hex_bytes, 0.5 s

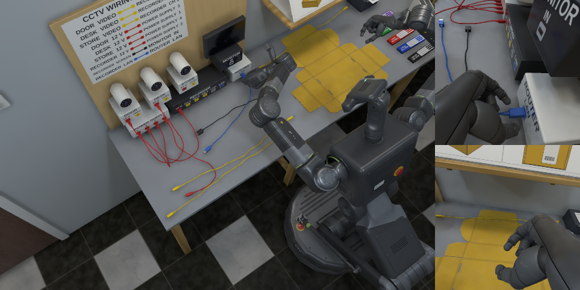R 583 1190 1097, -44 88 -16, -34 0 94, 14, tips 14 27 124, 15 67 125, 7 44 74, -10 40 66, -21 39 59. L 92 1395 1061, -41 72 56, 72 -12 69, 16, tips 15 -25 124, 15 -70 125, 6 -43 74, -10 -40 66, -21 -39 59. Base. Camera 2246, -3 89 45, 100 3 0

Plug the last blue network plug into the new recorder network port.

8037FA7FE800800800DCE8008008008008008008008008008008008008008008007CD62E45C60875CB0CD42800800800800800800800800800800800800800800800800800800
